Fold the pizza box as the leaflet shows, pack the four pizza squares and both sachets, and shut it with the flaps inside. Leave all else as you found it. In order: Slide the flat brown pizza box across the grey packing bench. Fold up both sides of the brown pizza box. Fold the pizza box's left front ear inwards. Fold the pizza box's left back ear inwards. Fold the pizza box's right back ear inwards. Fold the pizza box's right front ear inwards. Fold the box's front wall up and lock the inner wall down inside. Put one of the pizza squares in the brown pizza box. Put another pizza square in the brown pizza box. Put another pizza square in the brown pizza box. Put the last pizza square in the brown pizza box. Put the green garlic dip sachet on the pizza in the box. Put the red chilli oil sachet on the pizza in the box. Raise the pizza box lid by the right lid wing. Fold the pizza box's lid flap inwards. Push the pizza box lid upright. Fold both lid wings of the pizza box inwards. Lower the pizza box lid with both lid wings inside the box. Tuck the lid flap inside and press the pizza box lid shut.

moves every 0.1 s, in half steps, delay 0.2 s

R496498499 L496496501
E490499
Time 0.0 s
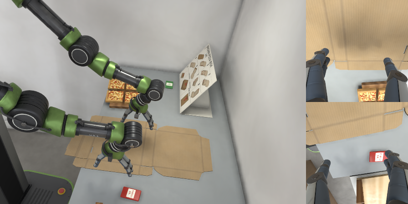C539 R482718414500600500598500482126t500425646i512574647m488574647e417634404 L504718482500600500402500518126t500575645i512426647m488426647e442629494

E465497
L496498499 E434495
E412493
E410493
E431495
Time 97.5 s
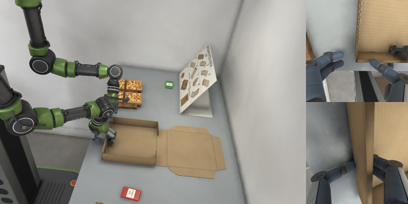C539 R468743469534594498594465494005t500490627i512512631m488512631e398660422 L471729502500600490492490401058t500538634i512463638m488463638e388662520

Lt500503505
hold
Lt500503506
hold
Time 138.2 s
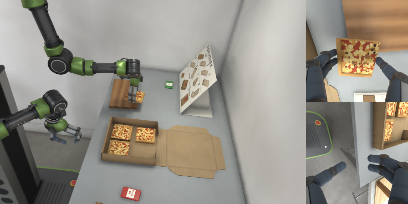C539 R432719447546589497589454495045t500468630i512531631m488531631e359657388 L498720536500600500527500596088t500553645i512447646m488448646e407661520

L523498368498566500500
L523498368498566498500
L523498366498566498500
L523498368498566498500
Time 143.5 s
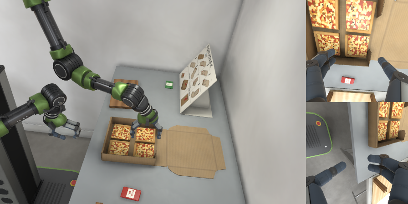C539 R432711447546589497589454495045t500468630i512531631m488531631e359657388 L514711457500600500600500494103t500561646i512440646m488440647e422655501

hold
R498500502
hold
R498500504
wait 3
B501500500
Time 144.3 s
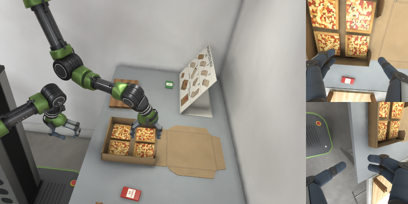C539 R431711447546589497589454495045t500468630i512531631m488531631e359657388 L514711457500600500600500494103t500561646i512440646m488440647e422655501

B507504500
B518511500
B531519499
L509504507 B542526499
B549531499
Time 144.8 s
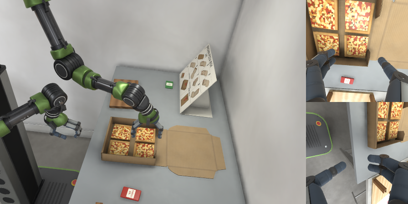C539 R435711448546589497588453495045t500468630i512531631m488531631e366657392 L518710458500600500600500494103t500561646i512440646m488440647e429654505

B553533499
B553532499
B548529499
B540524500
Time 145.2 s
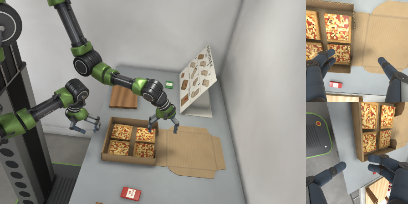C539 R455712459546589497589454495045t500468630i512531631m488531631e382657400 L538711469500600500600500493103t500561646i512440646m488440647e445654513

B529518500
B516510500
hold
hold
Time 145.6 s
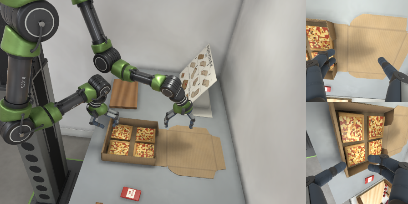C539 R474712469546589497589454494045t500468630i512531631m488531631e401657410 L557711478499600500600501493103t500561646i512440646m488440647e464655523

hold
hold
hold
hold
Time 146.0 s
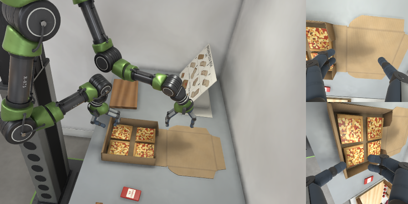C539 R472711468546589497588454494045t500468630i512531631m488531631e400657410 L555710478500600500600500493103t500561646i512440646m488440647e464655523

hold
hold
hold
hold
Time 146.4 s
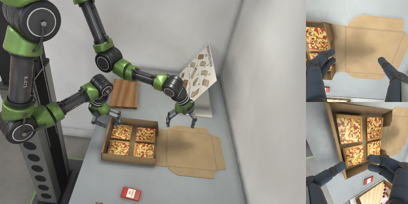C539 R474712469546589497589454494045t500468630i512531631m488531631e401657410 L557711478500600500600500493103t500561646i512440646m488440647e464654523

hold
hold
hold
R498504502 L498504502
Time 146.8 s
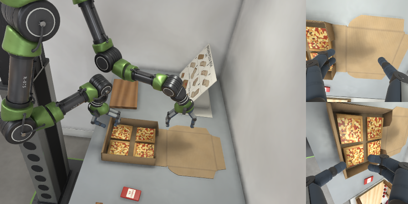C539 R473711468546589497589454494045t500468630i512531631m488531631e401657410 L556711478500600500600500493103t500561646i512440646m488440647e464655523

R498516500e500518500 L496516500e500518500
R496532500e500534500 L496532500e500534500
R498544500e500548500 L498544500e500548500
R498542502e500546500 L500540502e502544500
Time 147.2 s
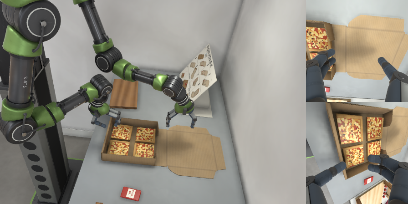C539 R473713468546589497589454494045t500468630i512531631m488531631e401659410 L556712478500600500600500493103t500561646i512440646m488440647e464656523

Re500530502 L500526502e502530500
R498512502
hold
hold
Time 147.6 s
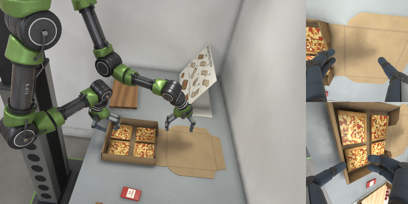C539 R473719468546589497589454494045t500468630i512531631m488531631e401665410 L556719478500600500600500493103t500561646i512440646m488440647e464662523

R483500483 L496500532500488500500
R469500464 L497500568500476500500i500501500
R449500440 L496500615500460500500t500499500m500501500
R436500424 L495498645500450500500t500501500m500501500
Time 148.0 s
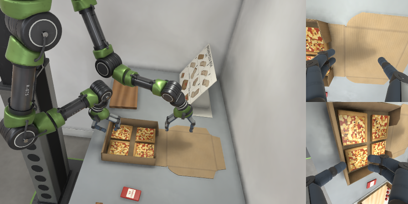C539 R472719467546589497589454494045t500468630i512531631m488531631e399664408 L556719480500600500600500496103t500561646i512440646m488440647e463663524

R427500413 L494500667500442500500t500496501i500504501m500503501
R425500413 L493500677500438500500t500498500i500501500m500502500
R434498421 L495500681502434500500t500496500i500504500m500503500
R445498434 L495500683502434500500t500500499i500500499m500501500
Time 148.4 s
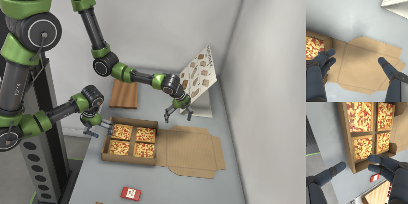C539 R463719455546589497589454494045t500468630i512531631m488531631e384655400 L556719502500600499597500523100t500559646i512443647m488442647e458666532

R463498457 L495502683502434500500i500499500
L496500685502434500500t500501500i500499501
L496500685502434500500i500500501
L496500685502434500500t500499500i500501500
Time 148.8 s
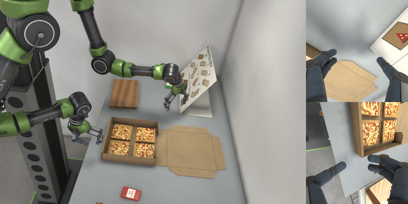C539 R454719445546589497589454494045t500468630i512531631m488531631e373648398 L555719531500600499583501556098t500558645i512443646m488443647e456667538

L496500685502436500500t500495500i500504500m500503500
L495500683502436500500t500498500i500501500m500501500
L495500683502434500500t500495500i500504500m500504500
L495502683502434502500t500501500i500500499m500501500
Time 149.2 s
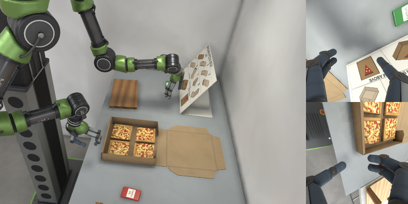C539 R454719445546589497589454494045t500468630i512531631m488531631e373648398 L555719561500600499558501582094t500556646i512445647m488444647e459666544

L495508675502438502500i500499500
L496520659502444500500i500498500m500499500
L496546611502460500500i500499500
L497562562
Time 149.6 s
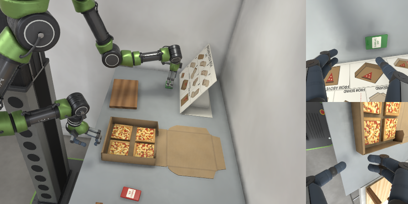C539 R454719445546589497589454494045t500468630i512531631m488531631e373648398 L554720589500600499525501597093t500556646i512445647m488446647e468662552

L496554522
L496532506
hold
hold
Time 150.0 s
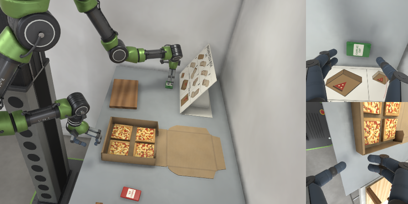C539 R454719445546589497589454494045t500468630i512531631m488531631e373648398 L554729600500600499512501599094t500556646i512445647m488445647e471660555

hold
hold
hold
R500500498
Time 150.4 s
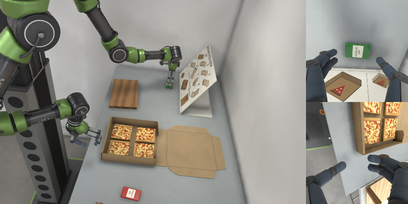C539 R454719445546589497589454494045t500468630i512531631m488531631e373648398 L554730600500600500512500599094t500556646i512445647m488445647e471660555

hold
hold
hold
L498516498
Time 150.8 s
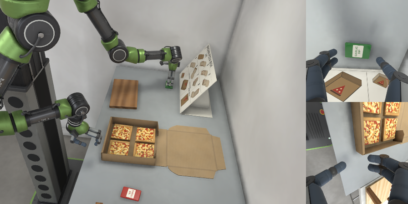C539 R454719445546589497589454494045t500468630i512531631m488531631e373648399 L554730600500600500512500599094t500556646i512445647m488445647e471660555

L498532498
L498542498
L498540500
L498536500
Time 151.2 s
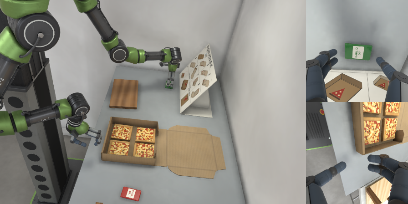C539 R454719445546589497589454494045t500468630i512531631m488531631e373648399 L554734600500600500512500599094t500556646i512445647m488445647e472660556

L498530500
L496522500
L498510500
hold
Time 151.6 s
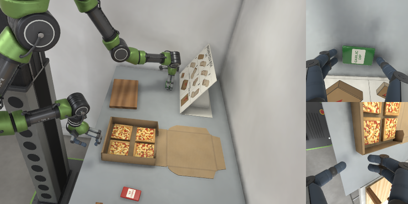C539 R454719445546589497589454494045t500468630i512531631m488531631e373648399 L554739600500600500512500599094t500556646i512445647m488445647e473659556

Lt500496500i500504500m500504500
Lt500488499i500512498m500512499
Lt500488498i500512498
Lt500488493i500513492m500513494
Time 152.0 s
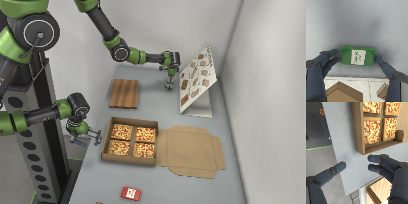C539 R454719444546589497589454494045t500468630i512531631m488531631e373648399 L554739600500600499512501599087t500552645i512449646m488448646e474659556

R498500500 Lt500494497i500504500m500506497
Lt500495502i500506501m500501502
Li500506503
Lm500502503
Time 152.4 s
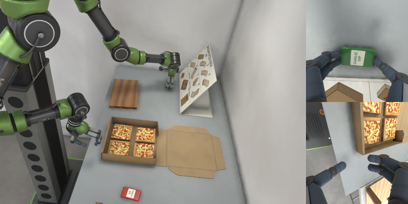C539 R454719445546589497589454494045t500468630i512531631m488531631e373648399 L554740600500600500512500599075t500546642i512455644m488454644e474659556

hold
hold
L498490500
L498474500
L498452500
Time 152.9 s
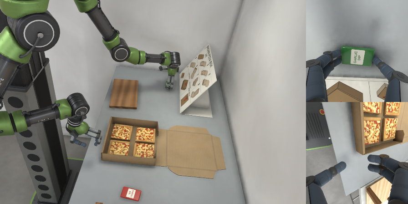C539 R454719444546589497589454494045t500468630i512531631m488531631e373648399 L554739600500600500512500599074t500547645i512456645m488455646e474659556

L496432496
L484418477500504500500
L472412452500510500500
L454434415500518500500
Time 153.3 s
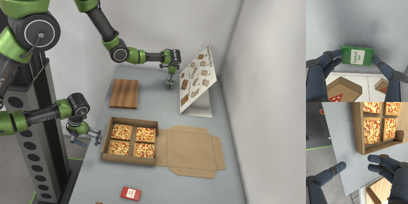C539 R454719445546589497589454494045t500468630i512531631m488531631e373648399 L554732600500600500512500599074t500547645i512456645m488454647e471661555

L437460386500524500500
L426486367500528500500
L421496359500530502500
L421500357500530502500
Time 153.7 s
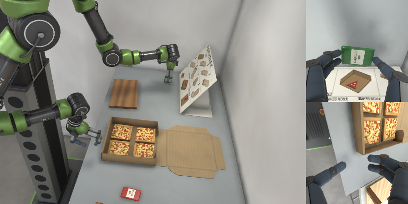C539 R454719445546589497589454494045t500468630i512531631m488531631e373648399 L547722587501600500522500598074t500547645i512456645m488454647e457666548

L421500357498530502500
L421500357498530500500
L421500357498530500500
L419500358498530500500
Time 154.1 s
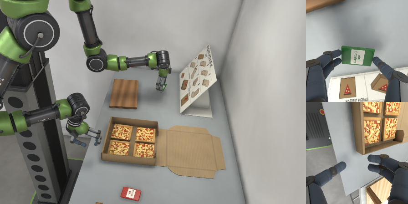C539 R454719444546589497589454494045t500468630i512531631m488531631e373648399 L535722564500600501537499593074t500547645i512456645m488454647e440670542

L419500358498530500500
L421500357498532500500
L421500357498532500500
L421500357498532502500
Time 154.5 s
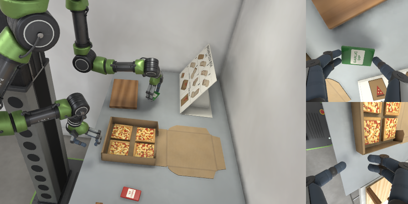C539 R454719444546589497589454494045t500468630i512531631m488531631e373648399 L522722542501600501552499585074t500547645i512456645m488454647e427670543

L421502357498530502500
L421502357498530502500
L423502355498530500500
L423500355498530500500
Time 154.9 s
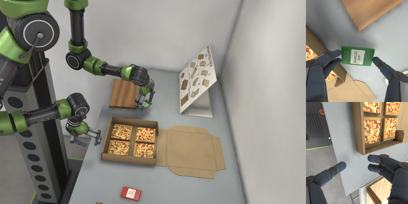C539 R454719444546589497589454494045t500468630i512531631m488531631e373648399 L512722522500600501565499576074t500547645i512456645m488454647e423670546

L423502357498530502500
L426504363496530502500
L433512377496526502500
L449530411498518502500
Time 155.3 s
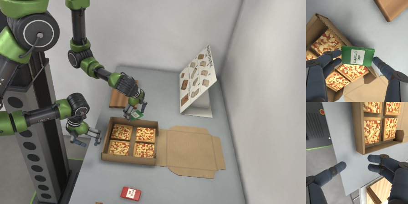C539 R454719444546589497589454494045t500468630i512531631m488531631e373648399 L498722496501600501578498563074t500547645i512456645m488454647e427670548

L470546448498510502500
L486552479
L496546494
L500540500
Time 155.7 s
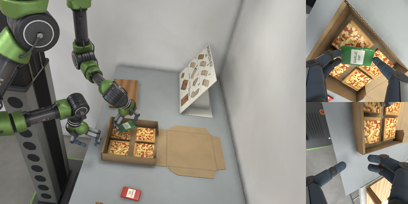C539 R454719444546589497589454494045t500468630i512531631m488531631e373648399 L490726482500600501583499555074t500547645i512456645m488454647e430670545

L500534500
L500524500
Lt500496500i500504500m500501500
Lt500499500i500501500
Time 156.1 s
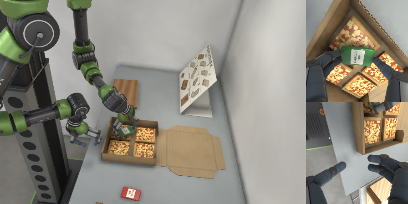C539 R454719444546589497589454494045t500468630i512531631m488531631e373648399 L490733482500600500584500555074t500547645i512456645m488454647e430670545

Lt500501500i500499501m500499500
L500500502t500502500i500498501m500498500
Lt500503500i500497501m500496500
Lt500507500i500492501m500492500
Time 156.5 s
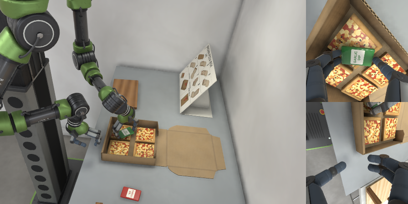C539 R454719444546589497589454494045t500468630i512531631m488531631e373648399 L490734482500600500584500555076t500547645i512454646m488454647e430670545

Lm500495500
Li500496500m500497500
hold
hold
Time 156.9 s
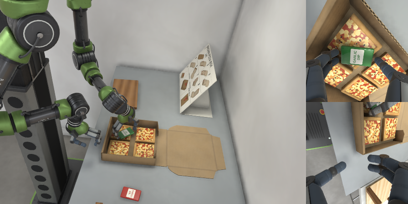C539 R454719444546589497589454494045t500468630i512531631m488531631e373648399 L490734482500600500584500555089t500554645i512447647m488448647e430670545

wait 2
R519498491500534494500t500498501i500502501m500502501 L505480510502502496500
R541496479501570488500t500496503i500504503m500504503 L510458521503502492500
R558494470503600482500 L511434537
R564494467505612482500t500496504i500504504m500504504 L506424552
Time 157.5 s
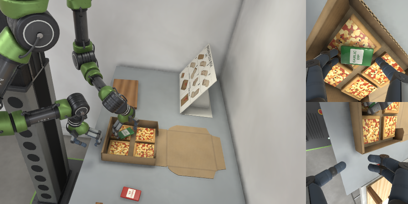C539 R457719443547588491586452482049t500466631i512532632m488532632e373649401 L491732483502600501584498554090t500554645i512447647m488448647e429670546

R568492467507614481500t500498503 L500432560498500502500
R570492465507616483500t500497504i500503504m500503504 L494446561496498506500
R569494463509614483500 L493468545
R569496463511614485500t500497504i500503504m500503504
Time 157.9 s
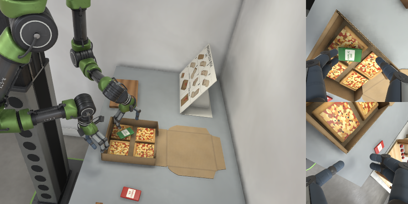C539 R467718437541584465554446435058t500462635i512537636m488537636e375654410 L492721491502600500584498554090t500554645i512447647m488448647e425669551

R567496461515610485500 L499494510500500502500
R567496461517606485500t500497504i500503504m500503504 L500498502
R563496459517600487500t500498503
R559498460517596487500t500497505i500502505m500502505
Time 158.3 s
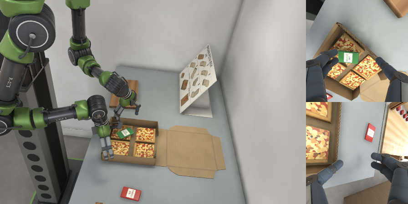C539 R478718430521585451501450414065t500459639i512540641m488540641e383660422 L491719494500600500584500555090t500554645i512447647m488448647e423669553

R553498460517590487500
R549498458517586485500t500497504i500502504m500502504
R545500459517580485500i500502502
R543500459519576487500t500497501i500503501m500503501
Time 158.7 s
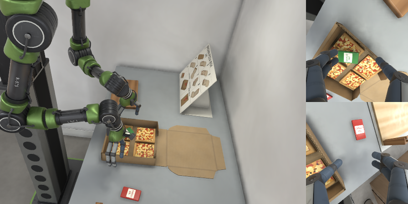C539 R487718424502589454454459421071t500455644i512543646m488543646e392664430 L491719494500600500584500555090t500554645i512447647m488448647e423669553

R537502459519570487500
R533502459519566487500t500497500i500503500m500503500
R529502460517562485500t500498500
R525502460517560485500t500497500i500504500m500504500
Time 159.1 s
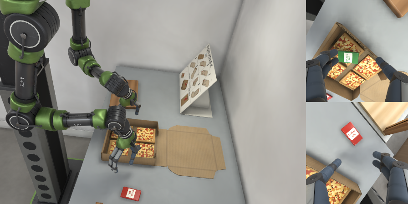C539 R493718417491593465423471443077t500452646i512546647m488546647e398667434 L491719494500600500584500555090t500554645i512447647m488448647e423669553

R521502460517558485500
R517502459517556487500t500497500i500504500m500504500
R515502459517554487500i500502500
R513502461517552485500t500496500i500503500m500503500
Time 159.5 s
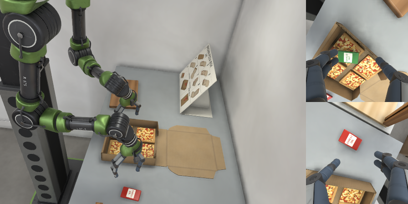C539 R497719411489597478407483469083t500449646i512550647m488550647e402667437 L491719494500600500584500555090t500554645i512447647m488448647e423669553

R513502461517552485500t500497500
R511506461517552483500t500496500i500504500m500503500
R511514459517552483500
R509526463517550483500
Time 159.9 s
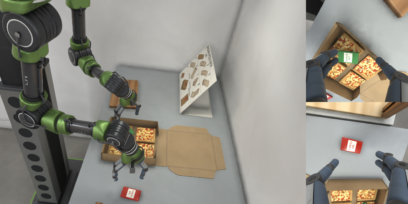C539 R499719405493599491400492496090t500446646i512553647m488553647e405668439 L491719494500600500584500555090t500554645i512447647m488448647e423669553

R508548471513536487500
R505562484507522491500
R502554494
hold
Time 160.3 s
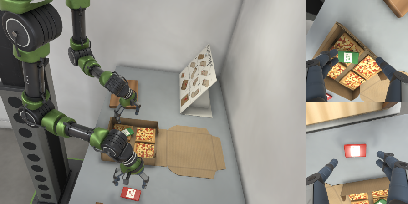C539 R501726400499600500402499519093t500444646i512555647m488554647e406668440 L491719494500600500584500555090t500554645i512447647m488448647e423669553

hold
R498502500
hold
hold
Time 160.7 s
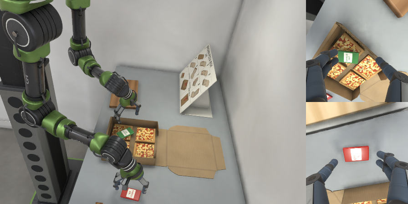C539 R501730400500600500402500520093t500444646i512555647m488554647e406668440 L491719494500600500584500555090t500554645i512447647m488448647e423669553

R498516500
R498532500
R498542500
R498540500
R498536500
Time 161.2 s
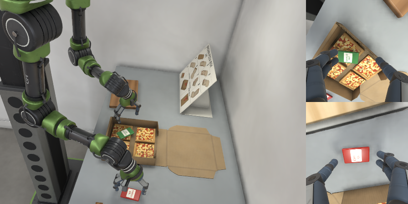C539 R501734400500600500402500520093t500444646i512555647m488554647e406668440 L491719494500600500584500555090t500554645i512447647m488448647e423669553

R498532500
R498522502
hold
R498504502
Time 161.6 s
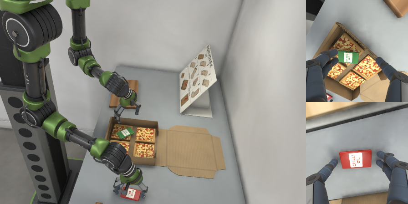C539 R501739400500600500402500520094t500444646i512555647m488554647e407668440 L491719494500600500584500555090t500554645i512447647m488448647e423669553

Rt500504500i500496500m500496500
Rt500511499i500488500m500488499
Rt500511498i500488499m500488498
Rt500512494i500488496m500487494
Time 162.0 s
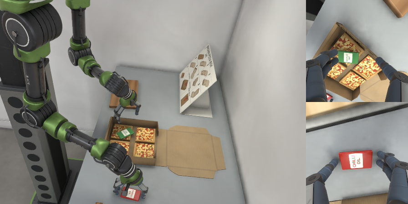C539 R501739400499600500402499520088t500448645i512553647m488552646e407668439 L491719494500600500584500555090t500554645i512447647m488448647e423669553

Rt500506496i500487491m500497500
Rt500506501i500500501m500495501
Rt500507503i500502504m500494502
Rt500507503i500501505m500494501
